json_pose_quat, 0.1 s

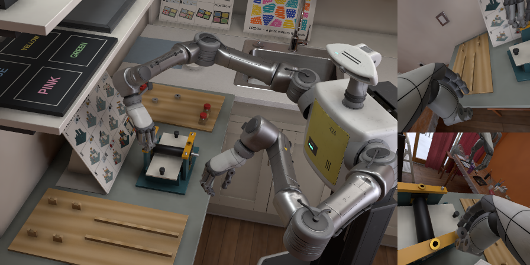R 678 -247 143, 0 1 -100, -23 97 1, 23, tips 15 31 134, 26 69 136, 7 70 135, -11 44 71. L 528 59 182, 0 -1 -100, -100 2 0, 30, tips 15 -28 134, 25 -74 135, 7 -73 135, -11 -74 131. Base. Camera 1000 1096 1235, -29 -75 -60, -95 32 6
{"right": {"position": [0.678, -0.247, 0.143], "rotation": [0.000, 0.115, -0.993, -0.004], "gripper": 0.023, "thumb": [0.015, 0.031, 0.134], "index": [0.026, 0.069, 0.136], "middle": [0.007, 0.070, 0.135], "ring": [-0.011, 0.044, 0.071]}, "left": {"position": [0.528, 0.059, 0.182], "rotation": [0.003, 0.698, -0.716, 0.002], "gripper": 0.030, "thumb": [0.015, -0.028, 0.134], "index": [0.025, -0.074, 0.135], "middle": [0.007, -0.073, 0.135], "ring": [-0.011, -0.074, 0.131]}, "base": [0.000, 0.000, 0.000]}

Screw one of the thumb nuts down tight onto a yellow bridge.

{"right": {"position": [0.677, -0.248, 0.143], "rotation": [0.004, 0.020, -1.000, 0.000], "gripper": 0.005, "thumb": [0.016, 0.047, 0.129], "index": [0.025, 0.062, 0.133], "middle": [0.006, 0.064, 0.132], "ring": [-0.011, 0.044, 0.068]}, "left": {"position": [0.526, 0.058, 0.183], "rotation": [0.002, 0.698, -0.716, 0.002], "gripper": 0.029}}
